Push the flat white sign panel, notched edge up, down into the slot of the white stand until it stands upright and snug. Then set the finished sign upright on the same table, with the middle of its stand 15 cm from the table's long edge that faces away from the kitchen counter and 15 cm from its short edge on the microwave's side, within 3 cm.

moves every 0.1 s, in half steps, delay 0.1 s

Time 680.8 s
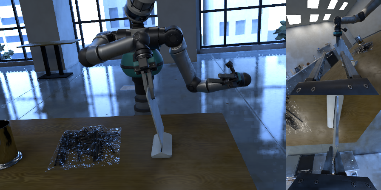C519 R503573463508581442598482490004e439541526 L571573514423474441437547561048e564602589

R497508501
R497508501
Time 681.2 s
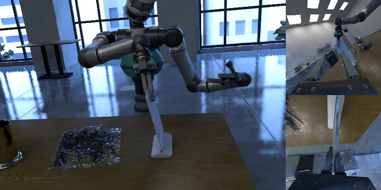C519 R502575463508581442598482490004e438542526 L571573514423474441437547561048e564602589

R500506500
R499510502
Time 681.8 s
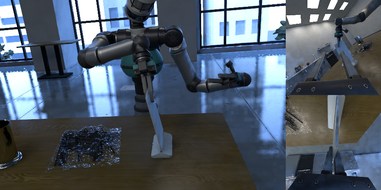C519 R502576463508581441598483490004e438542526 L571573514423474441437547561048e564602589

hold
hold
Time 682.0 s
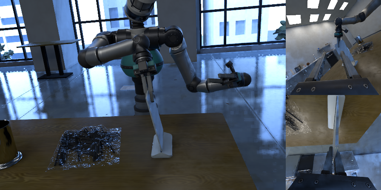C519 R502576463508581441598483490004e438542526 L571573514423474441437547561048e564602589

R499502502
R497502503
R495502502
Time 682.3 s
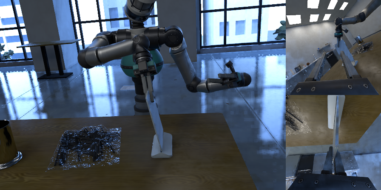C519 R502576463508581441598483490004e438542526 L571573514423474441437547561048e564602589

R494502499504500502500
R502500496504500506500
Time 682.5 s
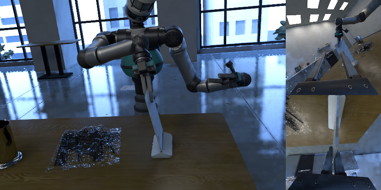C519 R501576463508581442598483490004e437542526 L571573514423474441437547561048e564602589

R513496495502500510500
R520496494502500514500
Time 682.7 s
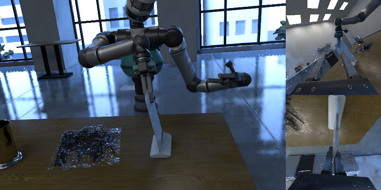C519 R502576462506582443598486489004e438542526 L571573514423474441437547561048e564602589

R520496494504500515500
R520496494505500513500
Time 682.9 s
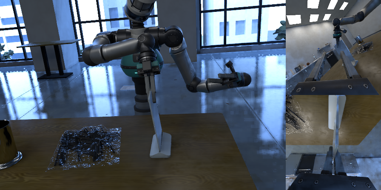C519 R504576462502583444599490489004e443540525 L571573514423474441437547561048e564602589

R518498495503500512500
R511500494
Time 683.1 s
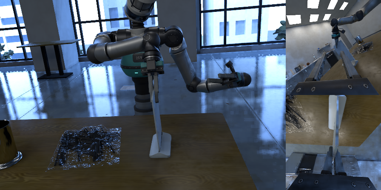C519 R506576461497584446599497489004e448538525 L571573514423474441437547561048e564602589

R503502493501500503500
R500502489
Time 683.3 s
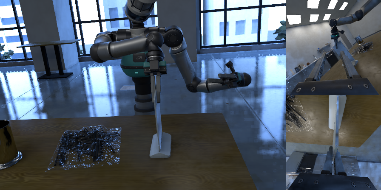C519 R507576460495584446599499489004e452537525 L571573514423474441437547561048e564602589

R500500489499498502500
R501502498495500502500
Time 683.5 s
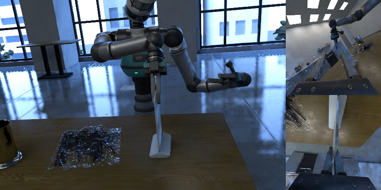C519 R507576459494584447599500489004e453537525 L571573514423474441437547561048e564602589

R499504506491500500500
R501506512491500500500
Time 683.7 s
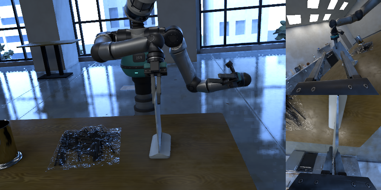C519 R507576459494583445599500489004e453537525 L571573514423474441437547561048e564602589

R502506514491500500500
R501504512494500499500
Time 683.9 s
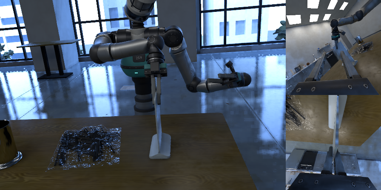C519 R508577460494581442599500489004e451538525 L571573514423474441437547561048e564602589

R499502506
R499502502500500500500
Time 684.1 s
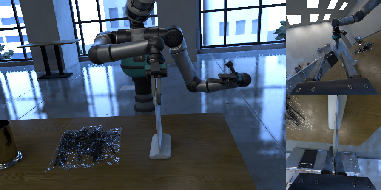C519 R508578461494579439599499489004e450539525 L571573514423474441437547561048e564602589

hold
hold
